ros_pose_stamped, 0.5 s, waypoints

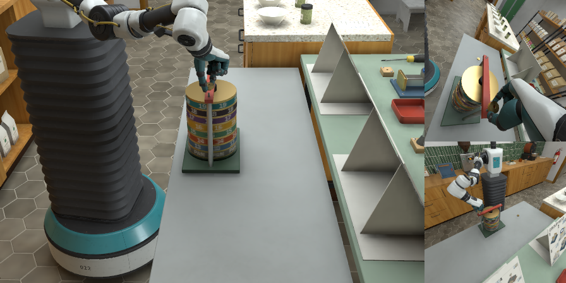R 575 -403 290, 0 0 -100, 32 95 0, 11, tips 15 30 124, 15 66 125, 7 45 62, -10 43 56, -22 42 51. Base. Camera 831 -1593 878, -17 83 -54, 98 19 -2
pose: {position: {x: 0.5753, y: -0.4027, z: 0.2898}, orientation: {x: 0.160, y: 0.987, z: 0.000, w: 0.001}}
gripper: {position: 0.0108}
thumb: {thumb_x: 0.0150, thumb_y: 0.0297, thumb_z: 0.1240}
index: {index_x: 0.0149, index_y: 0.0658, index_z: 0.1251}
middle: {middle_x: 0.0066, middle_y: 0.0452, middle_z: 0.0624}
ring: {ring_x: -0.0103, ring_y: 0.0431, ring_z: 0.0559}
little: {little_x: -0.0219, little_y: 0.0421, little_z: 0.0508}
base: {forward: 0.0000, left: 0.0000, turn_left: 0.000}

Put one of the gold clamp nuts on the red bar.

pose: {position: {x: 0.5742, y: -0.4036, z: 0.2735}, orientation: {x: 0.160, y: 0.987, z: 0.000, w: 0.002}}
gripper: {position: 0.0000}
thumb: {thumb_x: 0.0165, thumb_y: 0.0494, thumb_z: 0.1172}
index: {index_x: 0.0179, index_y: 0.0464, index_z: 0.1189}
ring: {ring_x: -0.0107, ring_y: 0.0426, ring_z: 0.0555}
little: {little_x: -0.0215, little_y: 0.0421, little_z: 0.0508}
base: {forward: 0.0000, left: 0.0001, turn_left: 0.000}
